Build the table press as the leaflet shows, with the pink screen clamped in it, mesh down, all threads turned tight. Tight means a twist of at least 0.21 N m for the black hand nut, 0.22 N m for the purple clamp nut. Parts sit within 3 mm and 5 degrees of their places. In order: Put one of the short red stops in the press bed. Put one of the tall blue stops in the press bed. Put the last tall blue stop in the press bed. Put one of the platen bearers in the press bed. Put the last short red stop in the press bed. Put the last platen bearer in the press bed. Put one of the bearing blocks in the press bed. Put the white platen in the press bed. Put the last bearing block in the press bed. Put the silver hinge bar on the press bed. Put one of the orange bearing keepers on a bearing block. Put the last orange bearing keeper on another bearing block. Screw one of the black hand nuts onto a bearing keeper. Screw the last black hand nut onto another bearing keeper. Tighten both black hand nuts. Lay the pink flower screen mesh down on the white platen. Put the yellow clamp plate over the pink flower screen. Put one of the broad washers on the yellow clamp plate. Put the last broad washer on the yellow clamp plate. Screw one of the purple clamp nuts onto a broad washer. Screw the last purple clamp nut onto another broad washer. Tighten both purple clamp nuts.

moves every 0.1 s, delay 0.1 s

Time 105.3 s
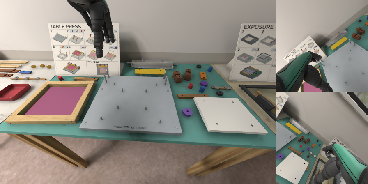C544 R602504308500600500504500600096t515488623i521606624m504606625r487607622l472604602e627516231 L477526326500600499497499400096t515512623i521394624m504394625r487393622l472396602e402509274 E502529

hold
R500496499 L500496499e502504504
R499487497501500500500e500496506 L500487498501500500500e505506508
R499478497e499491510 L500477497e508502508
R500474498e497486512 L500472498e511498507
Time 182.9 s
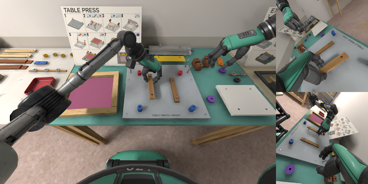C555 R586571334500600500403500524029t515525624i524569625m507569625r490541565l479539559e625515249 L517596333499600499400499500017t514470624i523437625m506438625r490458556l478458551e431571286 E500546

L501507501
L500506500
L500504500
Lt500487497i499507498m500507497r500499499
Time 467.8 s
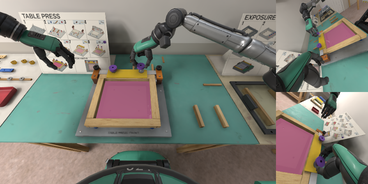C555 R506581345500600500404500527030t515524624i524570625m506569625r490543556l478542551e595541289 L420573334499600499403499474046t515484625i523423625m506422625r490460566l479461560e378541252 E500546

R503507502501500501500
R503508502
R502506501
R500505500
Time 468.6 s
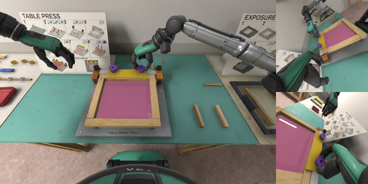C555 R507585346499600501404499526030t515525624i524570625m506570625r490543556l478542551e595543288 L420573334499600499403499474046t515484625i523423625m506422625r490460566l479461560e378541252 E500546

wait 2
R500500499500511500500
R500500499500524500500
R500500499499535500500
R500500499499543500500
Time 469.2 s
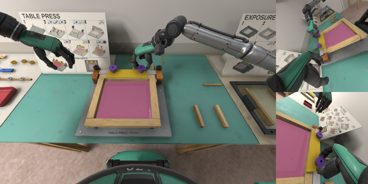C555 R506585345499600500416499554030t515525624i524570625m506570625r490543556l478542551e598542287 L420573334499600499403499474046t515484625i523423625m506422625r490460566l479461560e378541252 E500546

R500500499499546499500
R499500499499547499500e489494508
R499500499499548500500
R499500499500548500500
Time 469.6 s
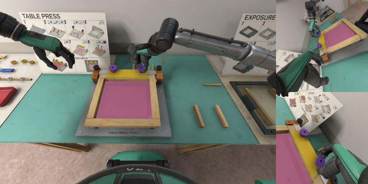C555 R506585345499600499468500595030t515525624i524570625m506570625r490543556l478542551e594540290 L420573334499600500403499474046t515484625i523423625m506422625r490460566l479461560e378541252 E500546

R499500499500548499500e468500517
R499499499500544499500
R499499499500528499500
R499499499500511499500
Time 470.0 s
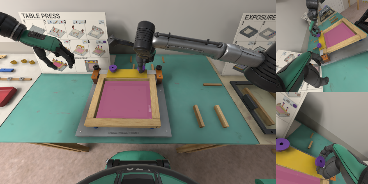C555 R506585345499600500525500597030t514524624i524570625m506570625r490543556l478542551e583540295 L420573333499600499403499474046t515484625i523423625m506422625r490460566l479461560e379541251 E500546

hold
hold
hold
hold
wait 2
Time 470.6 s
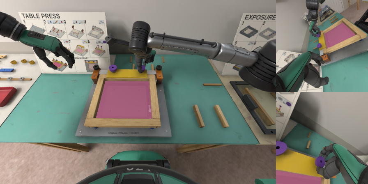C555 R506585345500600500526500596031t515524624i524571625m506570625r490543556l478542551e581540295 L420573333499600499403499474047t515484625i523422625m506422625r490460566l479461560e378541252 E500546

hold
Rt502511498i499494499m500495498 Lt500501500i500498500m500499500
Rt501500500i500499500m500499500
Rt500499500i500501500m500501500
Rt500499500i500502500m500501500
Rt500498500i500502500m500502500
Rt500498500i500502500m500503500
Rt500494500i500505500m500506500r500500503l501498502
Ri500504500r500499504l500499503
R500500500r500498507l501498506
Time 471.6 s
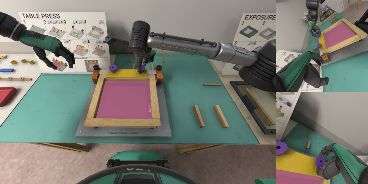C555 R506585345500600500526500596042t514519624i524576625m506576625r490542557l478541552e581540296 L420573333499600499403499474048t515485625i523421625m506421625r490460566l479461560e378541252 E500546

Rm501501500l500499503
Rr500501503l501498503
Rt501500500r500500502l501499503
Rr500500502
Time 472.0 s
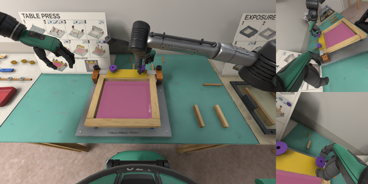C555 R506585345500600500526500596046t514516624i524577625m507578625r490542563l479539557e581540296 L420573333499600499403499474048t515485625i523421625m506421625r490460566l479461560e378541252 E500546

Rr500499503
R500499500499493500500l500500501 L505500501500494500500
R500499500499480500500 L515501503500485500500
R501499500500466500500e528496489 L524501504500477500500
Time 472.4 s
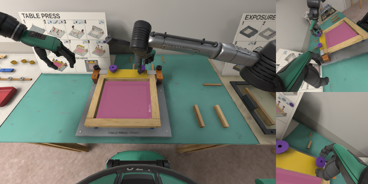C555 R506585345500600499514501599046t515516624i524577625m507578625r490541566l479539559e584540294 L423573334499600499407498465048t515485625i523421625m506421625r490460566l479461560e378540250 E500546

R502499499500454500500 L528501505501473500500
R502499500500447501500 L529500506501471499500
R502499500500445501500e526499484 L528500506501472499500
R502499501500446501500e516495490 L527501506501473500500
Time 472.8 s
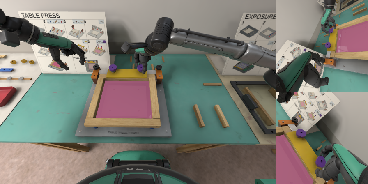C555 R506585345501600499446502584046t515516624i524577625m507578625r490541566l479539559e596539289 L434573337499600499428498431048t515485625i523421625m506421625r490460566l479461560e377540249 E500546

R501499502500449501500 L526501506501474500500
R500499502500451502500 L526501506501474499500
R500499501500450502500 L526501506500474499500
R500499501500449501500 L526501506500473500500
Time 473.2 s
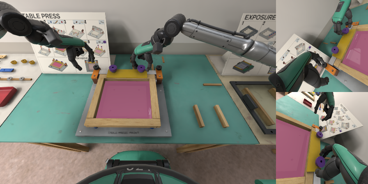C555 R507585345501600500403501526046t515516624i524577625m507578625r490541566l479539559e595541289 L445574339499600499459499409048t515485625i523421625m506421625r490460566l479461560e380543255 E500546

R499499501500446500500 L526501506500472500500
R499500501500445500500e454499521 L527502506501472500500
R499500501499447500500 L528501507501471500500
R499499501499452500500e448488516 L529501506500471500500
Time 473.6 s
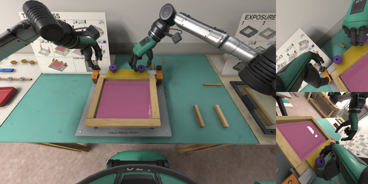C555 R506585346500600500413500452046t515516624i524577625m507578625r490541566l479539559e577542297 L457575342499600500498500400048t515485625i523421625m506421625r490460566l479461560e389547269 E500546

R499500500500461500500 L529501506500471500500
R500499500501472499500 L528502506500472500500
R501499500500485499500 L523506505500477501500e534503527
R501499500500495499500 L517511503500483501500
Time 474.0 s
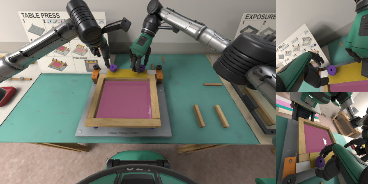C555 R506585345499600500440499420046t515516624i524577625m507578625r490541566l479539559e563539299 L468576345499600499536500407048t515485625i523421625m506421625r490460566l479461560e404550283 E500546

R500500499500499499500 L509509501500491500500
hold
hold
hold
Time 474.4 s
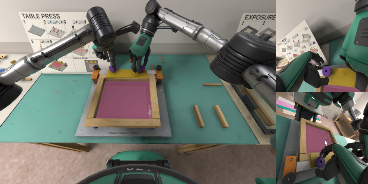C555 R506585345500600500441500419046t515516624i524577625m507578625r490541566l479539559e563539300 L470579345499600499544500410048t515485625i523421625m506421625r490460566l479461560e407552285 E500546

hold
hold
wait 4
R501500501
hold
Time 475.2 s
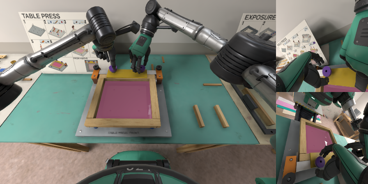C555 R506585345500600500441500419046t515516624i524577625m507578625r490541566l479539559e562539300 L470579345499600499544500410048t515485625i523421625m506421625r490460566l479461560e407551285 E500546

hold
hold
R501500500m500499500 L500506500
L500513500
L500516499500499500500
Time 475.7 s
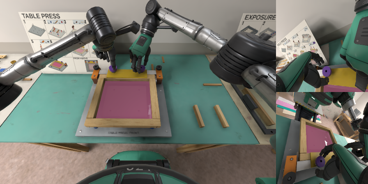C555 R506585346500600500441500419046t515516624i524577625m507577625r490541566l479539559e562539300 L470580345499600499543500410048t515485625i523421625m506421625r490460566l479461560e407553284 E500546

R500499500 L500514499
L501508499
L500503500
hold
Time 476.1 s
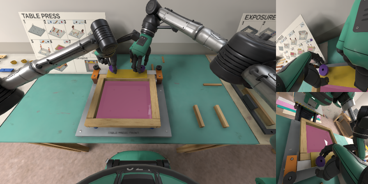C555 R506585346500600500441500419046t515516624i524577625m507577625r490541566l479539559e562538300 L470585345499600499544500410048t515485625i523421625m506421625r490460566l479461560e407554284 E500546

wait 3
Rt500505500i500495500m500495500 Lt500494500i500506500m500506500
Rt500510500 Lt500489500i500511500m500511500
Rt500504500i499495500m500495500 Lt500494499i500502500m500502500r500500499
Rt500503500i499500500m500501500 Lt501484497i500507499m500507498r500500498l500499498
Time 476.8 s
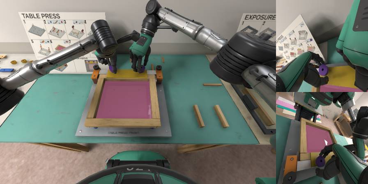C555 R506585346500600500441500419037t515522624i524574626m507574625r490541566l479539559e562538300 L470585345499600499544500410035t515478625i523428626m506428626r490460566l479461560e407554284 E500546

Rt500503500 Lt502474492i499512497m500512496r500500497l501500497
Rt500503500 Lt503467488i498517495m500516494r500500497l501500497
Rt500499500i500498500m500499500 Li498515496r500500497l501500497
Rt500506499i500494499m499494499r500500499 L500499500i498515496m500515495r500500497
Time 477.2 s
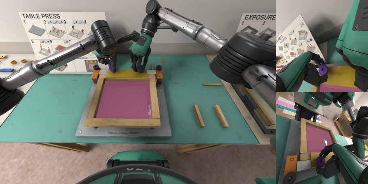C555 R506585346500600500441500419036t515525624i524575626m507575625r490541566l479539559e562538300 L470585345499600499544500410030t516475624i524430625m506429625r491460563l479461556e407554284 E500546

Rt501515496i499490498m499490497r500500497l501501498 Lt503470489r500500497l500500498
Rt501513497m500492498 Lt502472490i498514496m500514495r500500497l500500498
R500500500500512500500t501515495i499491498m500492497r500500497l501501497 L500499500500512501500t502475492i499513497m500513496l500500498
R500500500500533500500t501518495i499489498m500490497r500500497 L499500500500533501500t501477493i499511498m500512497r500499497l500499498
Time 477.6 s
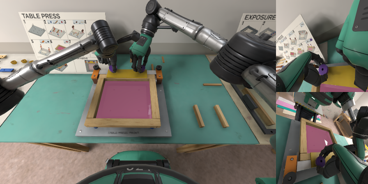C555 R506585346500600500436500423031t515526624i524573625m506573625r490541563l479540557e565539299 L470585345499600499539500408030t516474624i524429625m506429625r491460559l479461554e406554283 E500546

R500500499500549501500t502521493i499487497m499488496l500500498e558507487 L499500500500549500500t501479494i499510498m500511497l500499498e465490475
R499499499500555501500t502525492i498486497m499487496r500500497l500500498 L499500500500555500500t501480494i498509498m499510497r499499498
R499499499500555501500t502528490i498485496m499486495l500500498 L499500500500555499500t501482495m499509497r499499499l500499499
R499499499500554501500t503530489m500486495r500501497l500501498 L498501501499554499500t501483495i499508498l500499499
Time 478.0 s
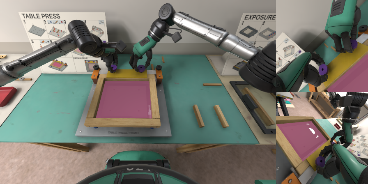C555 R506585346501600499401501486030t516526624i524571625m506572625r490541560l479540554e587541293 L469585345498600499467499406030t516475624i524429625m506429625r490459557l479459552e393550273 E500546

R499499499500552501500t502529489r500501497l500501498e534488483 L498500501500552499500t501482495i499509498r500498499
R498499500500549501500t502528490i498487497m500487496l500501498 L498500501500549499500t500481495l500499499
R498499499500547501500t502526491m500488496r500501498l500501498 L498501501500547499500t500479494i499510498m500510497
R498499499500547501500t502525491i498488497m500489496r500501498 L499501501499547500500t500478494i499511498
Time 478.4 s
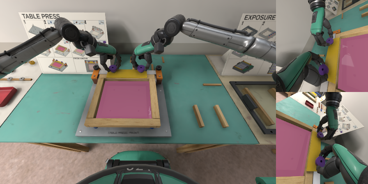C555 R506585345500600499416501554030t515526624i524571625m506572625r490542557l478541552e597536288 L469586346498600500413499451030t517475624i524429625m505429625r490457556l478458551e393550273 E500546

R498499499500548500500t502523492i498489497m500489496 L499501501499548500500
R498500500500550500500t503522493r500501499 L499500501499551500500t499479494
R498500500500553499500 L500501500499554500500t499480494
R498499500500556499500i498490498m499489497 L500501500499555500500
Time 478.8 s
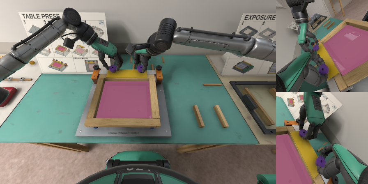C555 R506585345499600499472500596030t514526624i524571625m507572625r490543556l478542551e593534291 L469585346499600500402499521030t516474624i524429625m505429625r490457556l478458551e405551284 E500546

R498499500500556499500t504522493 L500501500499555500500t499482495i498510498
R498499500500540499500 L500500500499540501500i498509498m501510497e535487522
R499499500500519499500 L500500500499519501500m501509497
L500500499t499482495
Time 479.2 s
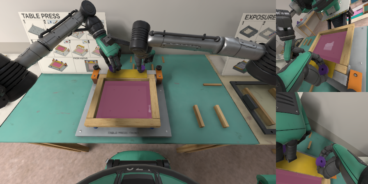C555 R505585345499600500528500596030t514526624i524572625m506572625r490543556l478542551e581535296 L469585346500600500428500569030t516475624i524429625m506429625r490457556l478458551e418547292 E500546

L500500499i499509498
hold
hold
R500499500499498499500t503514497i499493499m500493498 L500500499500499500500t500488497i499505499m500506498
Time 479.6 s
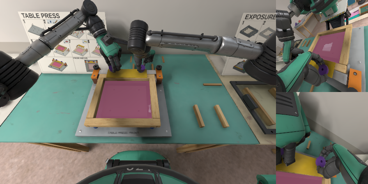C555 R505585345499600500528500596030t514526624i524572625m506572625r490543556l478542551e580535296 L469585346499600499428500570030t515475624i524430625m506429625r490457556l478458551e419547292 E500546

R500499500499495499500t501503500i500498500m500498500e503496499 L500500500500496500500t500497500i500501500m500501500
R500499500500487500500t500499500i500501500m500501500 L500500500500487500500t500501500i500499500m500499500
R500500499500476501500t499499500i500502500m500502500 L500500499501475500500t500501500i500498500m500499500
R501501499499461500500t499499500i500503500m500502500 L500501499501460500500t501501500i499498500m500498500
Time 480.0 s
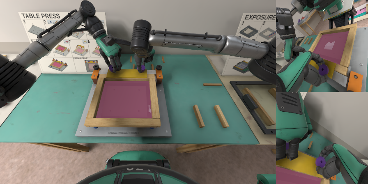C555 R505585345500600500509500600034t515524624i524573625m506574625r490543556l478542551e585535295 L469585346499600500416499555034t514477625i524428626m506427625r490457556l478458551e414549290 E500546

R502500500499449500500t499498500i500503500m500503500e535499482 L500500500501449500500t501502500i499498500m500498500e458508471
R503499500500446501500t499493500i500504500m500505500r500499502l500499501 L499500500500446500500t501507500i500495500m500495500r500501502l500501501
R502499500501448501500t500493500i500502500r500497503l500499503e522496487 L500499499501448499500i500496500r500503503l501503503
R502500500500450501500m501501500r500498506 L500500499501451499500t500504500m500498500r500502506l500501504
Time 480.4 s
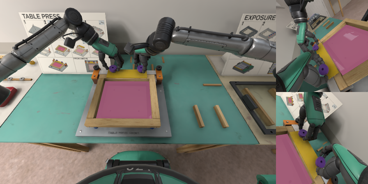C555 R506585345501600499440501580044t514518624i524577625m505579625r490541558l478541552e596534289 L469586346498600500401498484044t515482625i524423626m506423625r490459558l478459552e398551278 E500546

R501499501500452501500t501498500m501498500r500499504l501498506 L500499499501452499500r500501504l500501503
R501500502500452502500r500500503l501500503 L500499499501452499500r500500503l500501506
R501500501500451501500m500499500r500500502l500500503 L501499499501451499500r500500502
R501500501499449501500r500500502l500500502 L501499499501450499500r500500502
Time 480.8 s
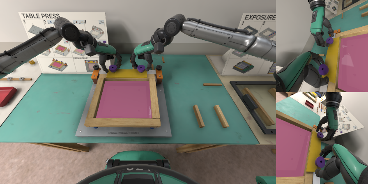C555 R506585345501600500403501523045t515516624i524577625m506577625r490540562l478540557e594538290 L469586345498600500435499424045t515483625i524423626m506423625r490460562l478461558e392550271 E500546

R500500501499446501500r500500502l500500502e461508519 L501500500500446500500r500500502
R499501501500443501500r500500502 L501500500500443500500r500500502
R499500501500441500500r500500502l501500501e439495521 L501499501501441500500r500500502
R499501500500442499500r500500502 L501499500501442501500r500500502
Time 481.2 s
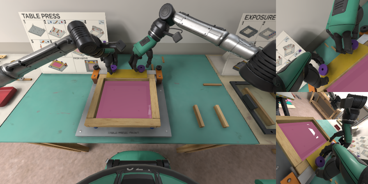C555 R506585346499600500416499445045t515516624i524577625m506577625r490540565l478540559e575540297 L469586345500600500509500400045t515483625i524423626m506423625r490460565l478461559e399552278 E500546

R500499500500459499500e449488510 L501499499500459501500
R500499499499482499500 L501499499500482501500
hold
hold
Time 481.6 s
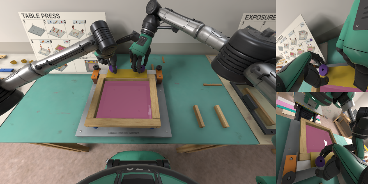C555 R506585346499600499442498419045t515516624i524577625m506577625r490540566l479540559e562537300 L470585345499600500544501410045t515483625i524423626m506423625r490460566l478461559e407554283 E500546

hold
hold
hold
L499501499
hold
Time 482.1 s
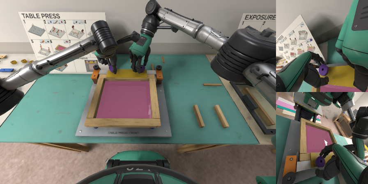C555 R506585346500600499441499419045t515516624i524577625m506577625r490540566l479540559e562537300 L470586345499600500544500410045t515483625i524423626m506423625r490460566l478461559e407554283 E500546

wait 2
Rt500504500i500496500m500495500 Lt500495500i500505500m500505500
Rt500505500i500495500
Ri500495500m500495500 Lt500495500i500506500m500505500
Rt500504500i500495500m500495500 Lt500495500i500506500m500505500
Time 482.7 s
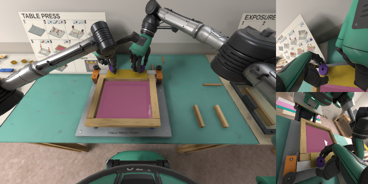C555 R506585346500600499441499419038t515520624i524573625m506573625r490540566l479540559e562537300 L469586345499600500544500410037t515479625i524427626m506427625r490460566l478461559e406555283 E500546

Rt500504500i500499500m500499500 Li500501500m500505500
Rt500504500 Lt500499500i500502500m500501500
Rt500502499i500498499m500498499 Lt500492498i499506498m500504498r500500499
Rt501514497i499490498m500490497r500500498l500500499 Lt501482495i499511497m500508496r500500497l501499498
Rt502525492i498484496m499484495r500500497l500500497 Lm500508497l501499497
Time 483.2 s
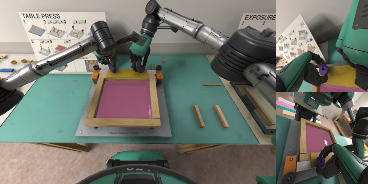C555 R506585346500600499441499419033t515524624i524571625m506571625r490540566l479540559e562537300 L469586345499600500544500410031t515476624i524429625m506430625r490460565l478461559e406555283 E500546

Rt503531489i498481495m499482493 Lm500508498r500500497
R501499500501508500500i498483495m499484494r500500497 L500499500500508500500t501483496i499511498m500508498r500500497l501500498
R501499500501529500500t504529490r500500497l501501498 L500499500499529500500t501483495r500500497l500500498
R501499499500547500500t503526492i498484496m500486495l501501498 L500499500499547500500t502481495m500509497r500500497l500500498
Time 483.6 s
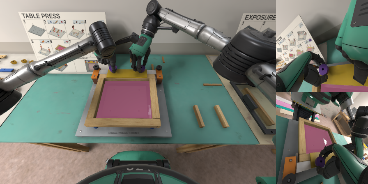C555 R506585346500600500428500430029t514525624i524570625m505569625r490540562l479540556e569538299 L469586345499600499528499404030t515475624i524430625m506430625r490460561l479460556e403554281 E500546

R501499499500554500500t503523493i498486497m501488496r500500497l500501498e560503483 L500499500500554500500t502480494i498512497r500500497l500500498e467489474
R501499499500555500500t503521494i498488497m501489496l500500498 L500499500500555500500t502479494m499510497l500499498
R501499498500555501500t503518495i498489497m500490497r500501497l500500498e547491480 L500499500500554500500t502480494m499509497r500499498l500499498
R501499498500553501500t503515497i498491498m500492498l500500498 L500499500500552499500t502481495l500499498
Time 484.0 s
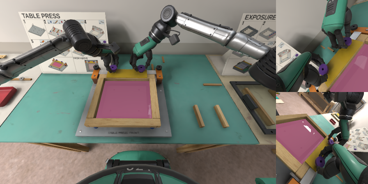C555 R506585346501600499400501501030t514524624i524570625m506569625r491540559l479541553e591537292 L469586345497600499452498412030t515475624i524429625m506430625r491460558l479459553e393550272 E500546

R500499498500549501500t503514497l500501498 L500499500500549499500
R500499498500546501500r499501498 L500499500500546499500i499512497r499499499l500499499
R499500498500546500500e507493496 L500499500499546500500
R499500498500547500500r499501499e498507501 L500499500499547500500t501482495i499511497m501508497r499499499l500499499
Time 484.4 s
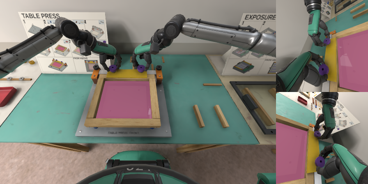C555 R506585345500600499423501564031t515524624i524570625m506570625r490542556l478541551e598532288 L469586346498600500407498462030t516475624i524429625m505431625r490459557l478458552e395550275 E500546

R499500498500549500500r500502499 L500499500499549500500
R498500498500552499500 L500499500500552500500
R498500498500555499500 L500499499500554500500r500498499
R497499498501556499500 L500499499500555500500
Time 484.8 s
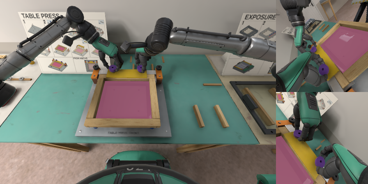C555 R506585345499600498486502599031t515524624i524570625m506569625r490543556l478542551e590535292 L469586346499600500406499535030t515475624i524429625m506430625r490458556l478458551e409550286 E500546

R497499499501546499500e463499516 L500499499500546501500
R498499499500525499500 L500498499500525501500
R498499498500508499500 Lt502481494
hold
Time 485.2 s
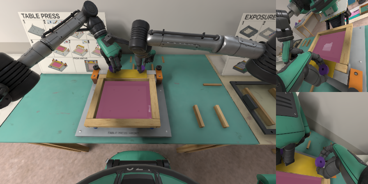C555 R506585345499600499528501596031t514524624i524569625m506569625r490543556l478542551e581534296 L470586346499600500429500570030t515475624i524430625m506431625r490457556l478458551e419548292 E500546

hold
Lt502479494i498512497m499509497
Rt502509498i499495499m500496499 L499498500500499500500t501488498i499507499m500505499
R499499499500498500500t500501500i500499500m500499500 L499498500500498500500t500499500i500501500m500501500
R499499499500492500500t500499500i500501500m500501500 L499499499500492500500t500501500i500499500m501499500
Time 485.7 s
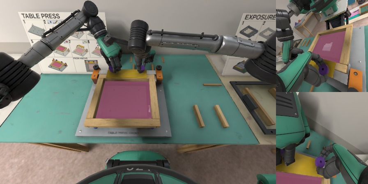C555 R506585345500600499527501596032t514523624i524570626m506570626r490543556l478542551e581534296 L470586346499600500428500569031t515476624i524429625m506430625r490457556l478458551e419548292 E500546

R499499499500482500500t500498500i500501500m500501500 L499499499500483500500t500502500i500499500m500499500
R500500499500469500500t500498500i500502500m500502500 L499499499501470500500t501502500i500498500m500498500e472505485
R500500500500455500500t500497500i500502500m500502500 L499500500501455500500t501502500i500497500m500498500
R501500499500447501500t500495500i500506500m500506499r500499502l500499502 L499500499501446500500t501506500i500494500m500495500r500501502l500501501
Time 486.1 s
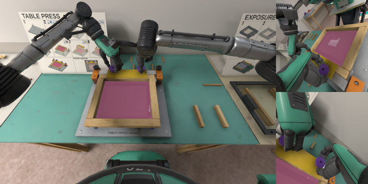C555 R505585345501600499485501599037t514521624i524573626m506572626r490543556l478542551e590535292 L469586346498600500406498534037t515479624i524426626m506427625r490457556l478458551e409550286 E500546

R501499499500447501500r500498506l500499503e527498485 L499500498500446499500t500505500i499495500r500502506l501502505e460503469
R502499501500450501500t501497500i500503500r500499504l501497504 L500500499501449499500i500497500m500497500r500501504l500502504
R502499502500452501500t501499500m500501500r500497504l501499505 L500500499501451499500t500501500i500501500r500502506l501502506
R501500502500452502500r500498504 L500500499501453499500r500501505
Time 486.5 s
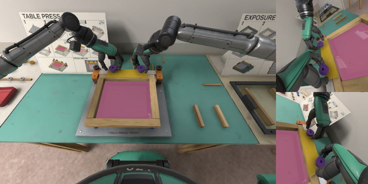C555 R506585345501600499423502563046t515517624i524577626m506578625r490541561l479539556e597535288 L469586346498600499408498460046t515483624i524422626m507423625r490458561l478460555e395550275 E500546

R501499501500452502500e490510506 L501500499501452499500l501501504
R500499501500450501500l500500502 L501500499501450499500
R500499501500448500500r500500502 L501499499501448499500r500500501
R499500501499445500500 L500499500500445500500
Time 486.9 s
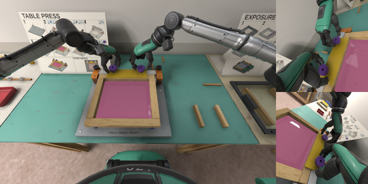C555 R506585346501600500400501496046t515516624i524577626m506577625r490539564l479539559e590540292 L469586345499600499457499410045t515483624i524423626m507423625r490459565l479461559e392550272 E500546

R499500501499442500500r500501501l500500501e446499520 L501500500500442500500
R500501500500440500500r500501501 L501500500500441500500
R500499500500447500500e439488514 L501499500501448501500
R500499499499469500500 L501499499500469502500
